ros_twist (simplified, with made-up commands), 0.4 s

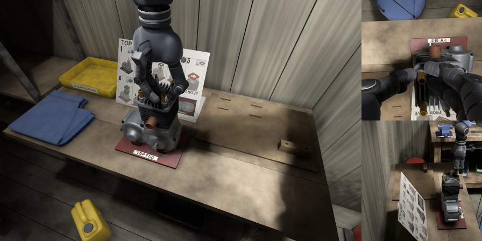R 486 142 303, 0 1 -100, 22 97 1, 14, tips 0 -20 176, 15 13 176, -15 20 179. Base. Camera 133 15 607, 66 15 -74, 21 -98 0

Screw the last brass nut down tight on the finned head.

twist: {linear: {x: 0.002, y: -0.010, z: 0.000}, angular: {x: 0.00, y: 0.00, z: 1.29}}
gripper: {position: 0.018}
thumb: {thumb_x: 0.000, thumb_y: 0.000, thumb_z: 0.000}
index: {index_x: 0.000, index_y: 0.006, index_z: 0.002}
middle: {middle_x: 0.000, middle_y: 0.000, middle_z: 0.000}
cmd_vel: {linear: {x: 0.000, y: 0.000}, angular: {z: 0.000}}
